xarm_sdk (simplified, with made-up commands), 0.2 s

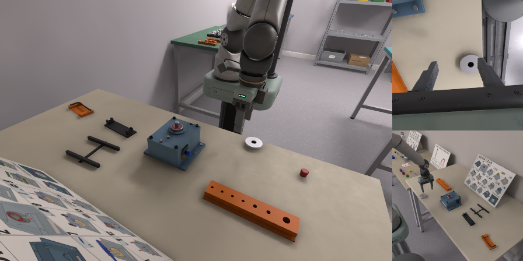R 401 178 92, 0 0 -100, -100 6 0, 68. Base. Camera 918 285 421, -72 -37 -59, -47 88 4
arm.set_servo_cartesian([401.3, 178.0, 92.3, -179.8, -0.2, -93.2])
arm.set_gripper_position(526)
base.move(0.0, 0.0, 0.0)

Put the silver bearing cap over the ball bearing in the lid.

arm.set_servo_cartesian([379.4, 211.5, 74.1, -180.0, 0.0, -91.0])
arm.set_gripper_position(549)
